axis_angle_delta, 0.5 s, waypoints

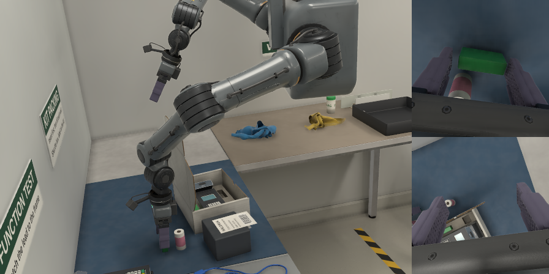R 509 -150 391, 50 0 -87, 0 -100 0, 91. L 504 202 38, 8 2 -100, 22 -98 0, 70. Base. Camera 311 1341 797, 3 -93 -37, -100 1 -10

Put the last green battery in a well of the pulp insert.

left position: 0.0 0.0 -0.6; rotation: -0.06 -0.16 0.99 0.5; gripper: 6.4
base: 0.0 0.0 0.0
